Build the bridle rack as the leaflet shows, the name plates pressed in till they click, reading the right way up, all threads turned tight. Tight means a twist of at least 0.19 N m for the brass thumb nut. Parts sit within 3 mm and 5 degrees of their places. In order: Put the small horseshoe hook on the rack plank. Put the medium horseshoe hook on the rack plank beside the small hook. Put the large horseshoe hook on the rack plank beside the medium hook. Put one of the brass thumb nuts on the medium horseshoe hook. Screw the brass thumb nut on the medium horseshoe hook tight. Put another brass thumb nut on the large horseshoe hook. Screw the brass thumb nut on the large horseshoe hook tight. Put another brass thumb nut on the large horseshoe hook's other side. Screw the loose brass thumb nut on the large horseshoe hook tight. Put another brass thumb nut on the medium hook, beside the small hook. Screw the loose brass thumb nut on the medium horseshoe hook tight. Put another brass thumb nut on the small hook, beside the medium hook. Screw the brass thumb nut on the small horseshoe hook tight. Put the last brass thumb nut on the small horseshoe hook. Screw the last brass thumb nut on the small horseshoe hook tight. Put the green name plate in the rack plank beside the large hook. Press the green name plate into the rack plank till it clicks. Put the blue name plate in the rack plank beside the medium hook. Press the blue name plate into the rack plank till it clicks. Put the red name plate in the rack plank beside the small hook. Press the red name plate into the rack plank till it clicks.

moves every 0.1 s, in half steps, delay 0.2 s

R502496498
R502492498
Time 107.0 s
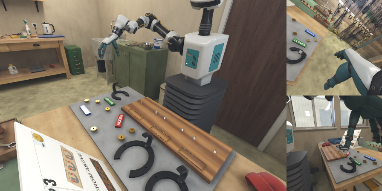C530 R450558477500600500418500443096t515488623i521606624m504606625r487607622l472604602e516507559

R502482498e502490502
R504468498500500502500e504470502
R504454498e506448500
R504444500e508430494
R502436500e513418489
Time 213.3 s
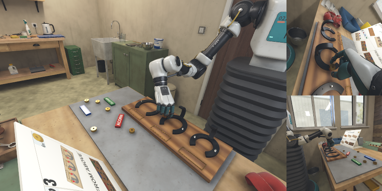C530 R532599378500600500527500404009t502529625i529562626m507545570r490541561l479541555e585565448

Rt509507500i494492498
Rt508506500
Rt508505499i495493497
Rt509505499i494493497
Rt511505498i494493497
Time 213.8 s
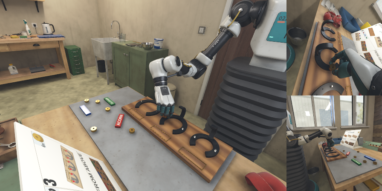C530 R532599378500600500527500404002t503535625i528558626m507545570r490541561l479541555e585565448

Rt511506498i493492497
Rt511508498i494492497
Rt510509498i494491497
Rt509510497
Rt505500499i497500499
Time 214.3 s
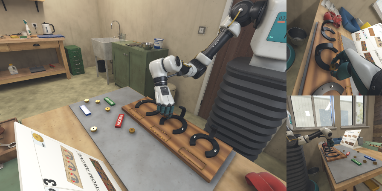C530 R532599378500600500528500404009t510530625i520562626m507545570r490541561l479541555e585565448

Rt503498499i499502499
Rt502496500i499504500
Rt499497500i502503500
Rt492499500i507501500
Rt486503500i513497500
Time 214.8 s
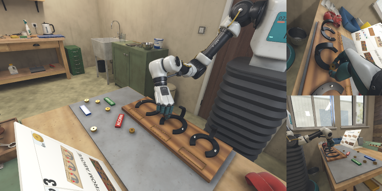C530 R532599378500600500527500404013t516527624i515565626m507545570r490541561l479541555e585565448

Rt485507500i514493500
Rt492508500i509492500
Rt500509500i501491499
Rt506510499i495490498
Rt508510499i493489497
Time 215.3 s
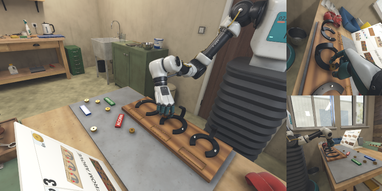C530 R532599378500600500527500404007t500531625i531561626m507545570r490541561l479541555e585565448

Rt508506500i494492498
Rt509505499
Rt510505499i495492497
Rt511506498i494492496
R502498500t511506498i493492496
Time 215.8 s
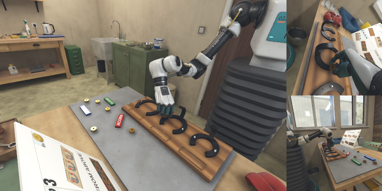C530 R532599378500600500528500404002t503535625i528559627m507545570r490541561l479541555e585565448

Rt511507497i493492496
Rt510509497i494491497
Ri495490497
Rt507510497
Rt502498500i498501500
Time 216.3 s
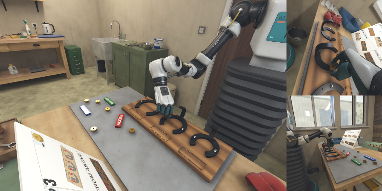C530 R532599378500600500528500404009t513530624i519563626m507545570r490541561l479541555e585565448

Rt501495500i499504500
Rt499496500i500504500
Rt495498500i505502500
Rt488502500i511498500
Rt485506500i514494500
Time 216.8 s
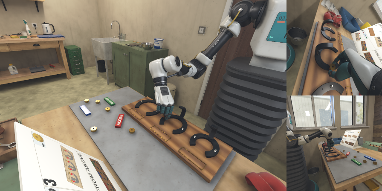C530 R532599378500600500528500404014t517526625i515566626m507545570r490541561l479541555e585565448

Rt488508500i511492500
Rt496508499i504492499
Rt504509499i497491498
Rt508510499i494490497
Rt509506500i495492498
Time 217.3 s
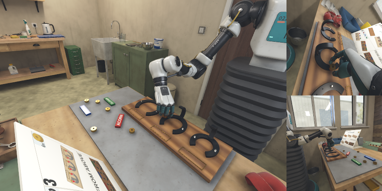C530 R532599378500600500527500404004t500533625i531559626m507545570r490541561l479541555e585565448

Rt508505500i495493498
Rt509505499i495493497
Rt509505499i494493497
Rt510505498i494493497
Rt511506498i493492497
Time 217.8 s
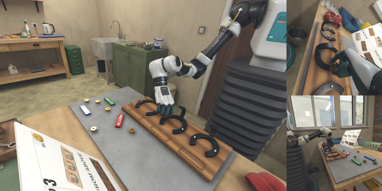C530 R532599378500600500528500404002t504534625i527559626m507545570r490541561l479541555e585565448

Rt511507497i494492496
Rt510509497i495491496
Rt509510497i497490497
Rt504500500i497500500
Rt503497500i499503500
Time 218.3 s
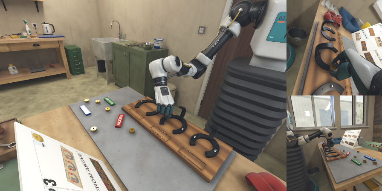C530 R532599378500600500528500404009t513529625i518563626m507545570r490541561l479541555e585565448

Rt501496500i499504500
Rt498497500i503503500
Rt491500500i509500500
Rt486504500i514496500
Rt485507500i513493500
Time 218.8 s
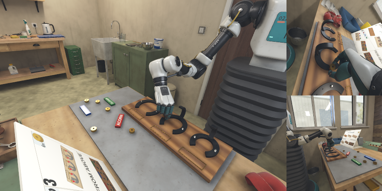C530 R532599378500600500527500404014t517526625i515566626m507545570r490541561l479541555e585565448

Rt492508499i507492499
Rt501510499i499491498
Rt507511499i494490498
Rt508509499i493490497
Rt509506500i495492498
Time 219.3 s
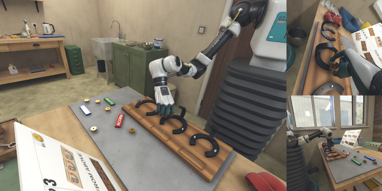C530 R532599378500600500527500404003t501534624i531558626m507545570r490541561l479541555e585565448

Rt509505499i495493497
Rt510505499i495493497
Rt511505498i494493497
Rt511506498i494492497
Rt511508498i493492497
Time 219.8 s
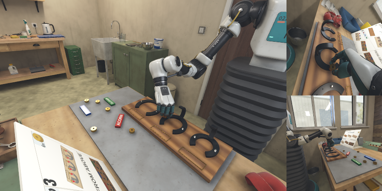C530 R532599378500600500528500404004t504533625i526559626m507545570r490541561l479541555e585565448

Rt511509498i494491497
Rt510510497
hold
Rt503498499i498502499
Rt503495500i499504500
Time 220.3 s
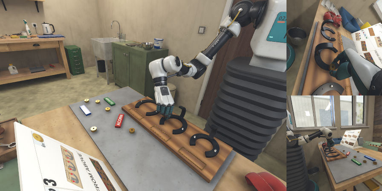C530 R532599378500600500528500404009t514529625i516563626m507545570r490541561l479541555e585565448

Rt500496500i500504500
Rt494498500i506502500
Rt487503500i512498500
R502498498t485507500i514494500
Rt490508500i510492500
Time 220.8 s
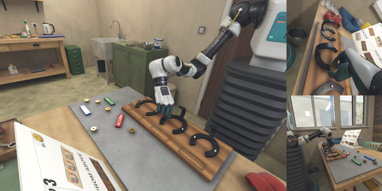C530 R532599378500600500527500404015t515525625i517567626m507545570r490541561l479541555e585565448

Rt498509500i503492499
Rt505510499i496490498
Rt508510499i494489497
Rt508506500i494492498
Rt509505499
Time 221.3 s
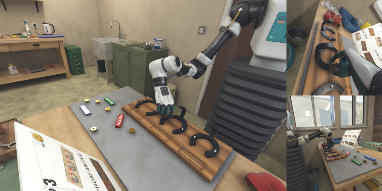C530 R532599378500600500527500404001t502535625i530558626m507545570r490541561l479541555e585565448

Rt509505499i494493497
Rt510506498i494492496
Rt510506498i493492496
Rt511507497i494492496
Rt510508497i494491497
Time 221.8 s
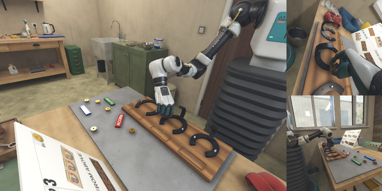C530 R532599377500600500528500404005t506533625i525560626m507545570r490541561l479541555e585565447

Rt509510497i495490497
hold
Rt503499500i498501500
Rt502496500i500504500
Rt501496500i500504500
